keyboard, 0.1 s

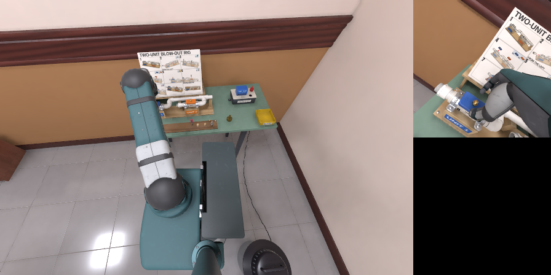R -372 748 770, -17 98 -2, -10 0 99, 26, tips 15 18 125, 15 75 125, 6 43 74. Base. Head -90 58. Camera 912, 0 85 53, 100 0 0

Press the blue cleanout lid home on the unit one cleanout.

> x17 thumb 1 2 0 index 0 -2 0
